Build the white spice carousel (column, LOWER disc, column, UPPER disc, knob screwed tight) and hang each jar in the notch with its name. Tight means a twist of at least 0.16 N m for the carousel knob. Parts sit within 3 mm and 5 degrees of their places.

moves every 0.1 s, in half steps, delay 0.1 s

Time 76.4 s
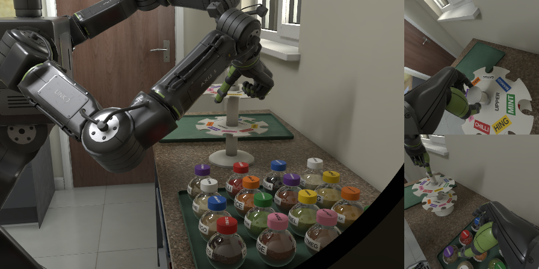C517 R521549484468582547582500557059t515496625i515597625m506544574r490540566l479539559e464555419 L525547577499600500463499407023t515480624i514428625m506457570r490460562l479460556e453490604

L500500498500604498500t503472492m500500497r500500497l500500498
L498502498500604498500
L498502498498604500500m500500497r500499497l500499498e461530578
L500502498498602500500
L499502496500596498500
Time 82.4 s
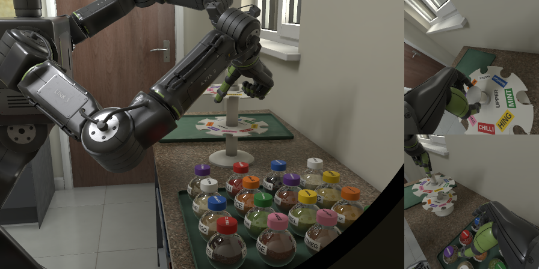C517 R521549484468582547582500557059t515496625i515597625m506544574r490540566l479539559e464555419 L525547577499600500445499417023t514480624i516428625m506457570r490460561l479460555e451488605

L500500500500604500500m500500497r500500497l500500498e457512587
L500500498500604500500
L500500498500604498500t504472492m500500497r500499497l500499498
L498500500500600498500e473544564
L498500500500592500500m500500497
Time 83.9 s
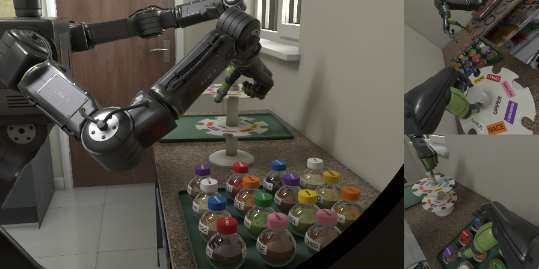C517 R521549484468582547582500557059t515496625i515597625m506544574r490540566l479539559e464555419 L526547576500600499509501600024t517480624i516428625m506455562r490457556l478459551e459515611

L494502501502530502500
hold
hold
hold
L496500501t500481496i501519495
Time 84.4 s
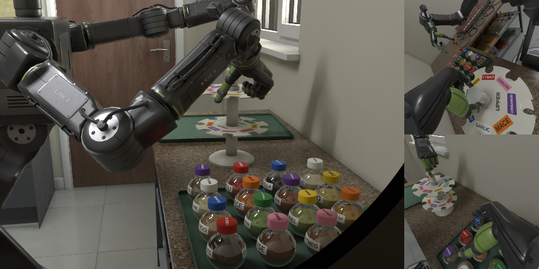C517 R521549484468582547582500557059t515496625i515597625m506544574r490540566l479539559e464555419 L525547576500600499522501598024t517480624i516428625m506455562r490457556l478459551e462514604

L496498501500498500500t500496499i500505499
L496498501500480500500t500502500i500499500
L496498501500458502500t500503500i501496500e471502562
L496498503500436502500t500505500i501493500m500500501r500500501l500500501
L494498503500418500500t499510500i500488500m500501505r500500503l500500503
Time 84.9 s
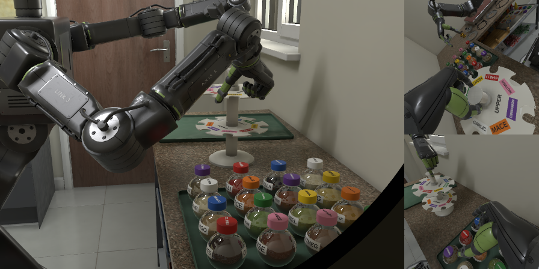C517 R521549484467582547582500557059t515496625i515597625m506544574r490540566l479539559e464555419 L526547576499600500493500600030t517484624i516424625m506455563r490458556l478459551e456515616

L494498501500408500500t499507500i499492500m500502507r500501503l500501503e443490578
L496496501498404500500m500502508r500502507l501502505
L496496501498406498500t499500500m500500506l500501503e453460541
L498496498498410498500m500500504r500500504l500500503
L498496498498412500500r500500502l500500502
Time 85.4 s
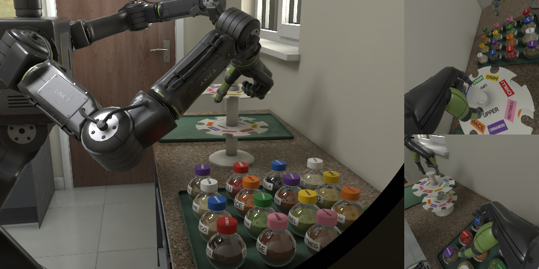C517 R521549484468582547582500557059t515496625i515597625m506544574r490540566l479539559e464555419 L525547577499600500419500559040t515491624i515416625m506457573r490459564l478460557e442507631

L498498498498412500500m500500501r500500502e490448488
L498496498500412500500
L498496500500406500500l501500501
L498498500498400500500e528456442
L498498500498396500500
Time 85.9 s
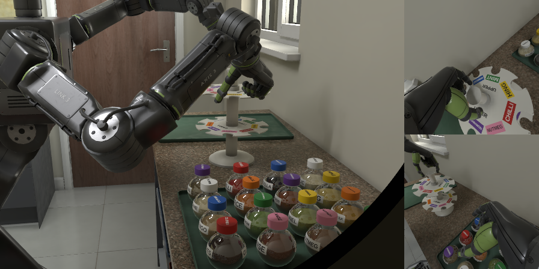C517 R521549484468582547582500557059t515496625i515597625m506544574r490540566l479539559e464555419 L525547577500600499406499466040t515491624i515416625m506457574r490459566l479460559e443494623

L498496500500394500500l500501501
L496498501500394502500e548482408
L494500501500394502500
L496498501500394502500
L494500501498396502500e545522402
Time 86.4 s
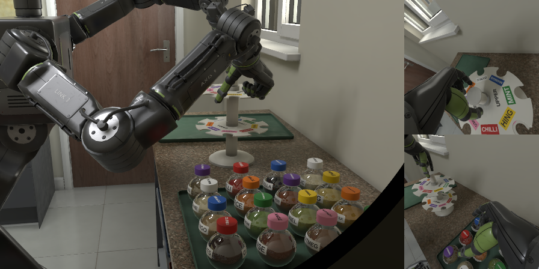C517 R521549484468582547582500557059t515496625i515597625m506544574r490540566l479539559e464555419 L525547577500600500468500405040t515491624i515416625m506457574r490460566l479461560e455491600

L494500501498412502500
L494498499500434500500
L494500501500460500500
hold
hold
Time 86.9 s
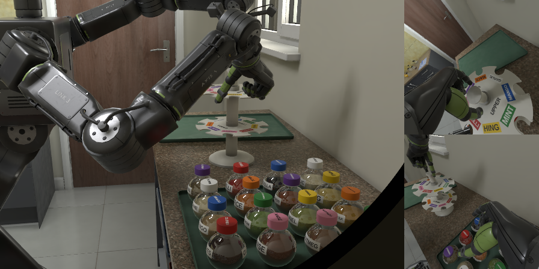C517 R521549484468582547582500557059t515496625i515597625m506544574r490540566l479539559e464555419 L525547577500600499520499402040t515491624i515416625m506457574r490460566l479461560e461496587

hold
Lt500496500i500504500
L496498503500502500500t500488500i500512500
L496498503500504500500i500512500e499494496
L496498503500508500500t500490500i500512500
L496498501500520500500t500502500i500501500
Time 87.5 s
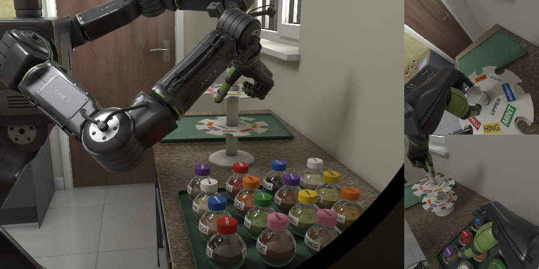C517 R521549484468582547582500557059t515496625i515597625m506544574r490540566l479539559e464555419 L525547577500600500518500402026t515482624i515426626m506457574r490460566l479461560e461494588

L496500503500538500500t500492499i501511498m500500499r500500499l500499498
L498500500500566500500t501480495i503521494m500500497r500500497l501500497
L498500500498590498500t501477494i503523493l501500497e464472572
L498500500498602498500t501475494i503526493m500500497r500500497l501499497
L498498500500604500500m500500497r500500497l501500497
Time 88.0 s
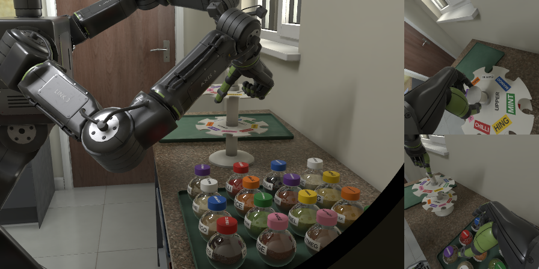C517 R521549484468582547582500557059t515496625i515597625m506544574r490540566l479539559e464555419 L525548577500600499461499408023t515480624i515428625m506457571r490460563l479461557e452488604

L498498498500604500500i504526493m500500497r500500497l500500498e459506585
L498498498500604498500t502473493i505529491m500500497r500500497l500500498
L498498498500604498500t502472492i505530490m500500497r500500497l500500498
L498500500500602498500m500500497l500499498e469542567
L498500498500596498500m500500497r500499498
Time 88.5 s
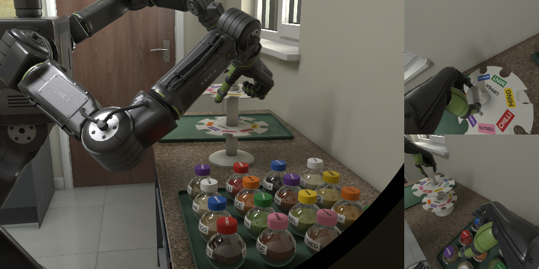C517 R521549485468582547582500557059t515496625i515597625m506544574r490540566l479539559e464555419 L525548577499600500402499482023t515480624i515428625m506456566r490460559l479461553e441495626

L498498498500590498500
L498500498500588500500m500499498l500499499
L498500498502588500500r499499499e520572511
L496500501502588498500
L496500501500590498500
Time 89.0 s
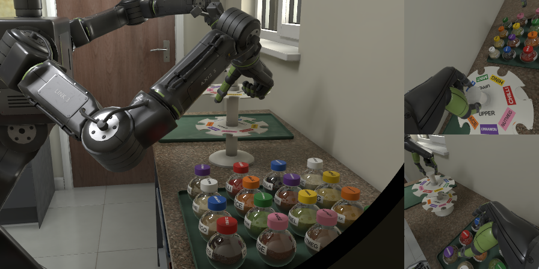C517 R521549485468582547582500557059t515496625i515597625m506544574r490540566l479539559e464555419 L525548577499600500422499562023t515480624i514428625m506456563r490458557l478459551e443510631

L496500499500594500500m500499500r500499499l500499499
L496500499500598500500
L496500499500598498500
L496500499500584498500
L496500499502566500500
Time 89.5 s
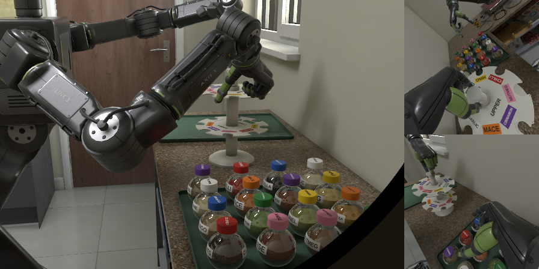C517 R521549484468582547582500557059t515496625i515597625m506544574r490540566l479539559e464555419 L525547576499600499498501600024t515480624i515428625m506455563r490458556l478458550e458516613

L494500499502538500500
Lt501472492r500499500
hold
L496500503502500500500
hold
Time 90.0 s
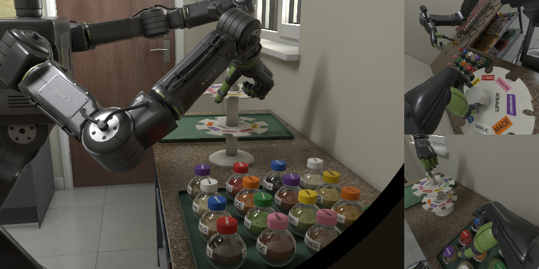C517 R521549485468582547582500557059t515496625i515597625m506544574r490540566l479539559e464555419 L525547576499600499522501598024t514481624i515428625m506455563r490457556l478458550e462515605

hold
L496498501t501477494i504523493
L496496501502496498500t500491499i501509499
L496496501502480498500t500501500i499499500e486498533
L496496503500458500500t500502500i499497500
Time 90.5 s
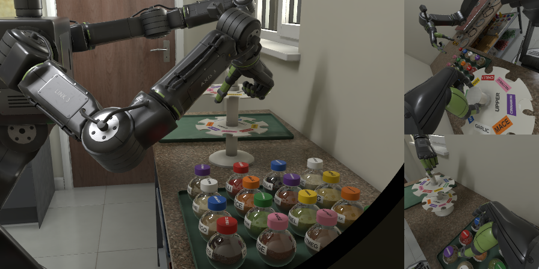C517 R521549484468582547582500557059t515496625i515597625m506544574r490540566l479539559e464555419 L525547576500600500519500598026t514482624i515428626m506455563r490457556l478458550e460515608

L497498505500434500500t501504500i500495500
L496498503500414500500t501510500i500487500m500501505r500500503l500501501e447500587
L496498503500404498500t501508500i500490500m500501506r500502506l501502505
L498496502500402498500t500504500m500500506r500501504l501503505e442476561
L498496502498404498500m500500506r500502505l501502505e452458539
